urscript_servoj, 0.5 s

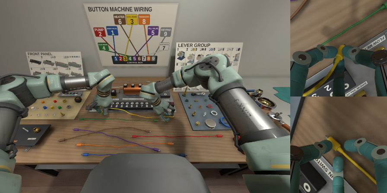R joints 101 4 -131 87 -116 103 134, 503 -147 18, 1 -57 -82, -1 82 -57, 23, tips 0 -20 146, 17 9 146, -17 9 146. L joints 93 38 -101 102 -137 118 117, 496 254 65, -1 29 -96, -4 96 29, 9, tips 0 15 145, 10 -5 145, -10 -5 145. Torso joints 306. Base. Head 0 42. Camera 110 1 547, 73 0 -68, 0 -100 0
servoj([1.7584, 0.0706, -2.2782, 1.5107, -2.0238, 1.7979, 2.3364]) # right
rq_move(214) # right
set_thumb([0.000, -0.020, 0.146]) # right
set_index([0.017, 0.009, 0.146]) # right
set_middle([-0.017, 0.009, 0.146]) # right
servoj([1.6166, 0.6597, -1.7580, 1.7822, -2.3909, 2.0678, 2.0357]) # left
rq_move(240) # left
set_thumb([0.000, 0.015, 0.145]) # left
set_index([0.010, -0.005, 0.145]) # left
set_middle([-0.010, -0.005, 0.145]) # left
set_torso([0.306])
set_base([0.000, 0.000, 0.0000])
set_head([0.0013, 0.7409])

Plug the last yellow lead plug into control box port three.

servoj([1.7515, 0.0719, -2.2780, 1.5073, -2.0284, 1.7950, 2.3346]) # right
rq_move(207) # right
set_thumb([0.000, -0.020, 0.147]) # right
set_index([0.018, 0.013, 0.148]) # right
set_middle([-0.018, 0.013, 0.147]) # right
servoj([1.6174, 0.6573, -1.7610, 1.7771, -2.3876, 2.0654, 2.0356]) # left
rq_move(255) # left
set_thumb([0.000, 0.006, 0.141]) # left
set_index([-0.003, 0.002, 0.137]) # left
set_middle([0.002, 0.001, 0.138]) # left
set_base([0.000, 0.000, 0.0001])
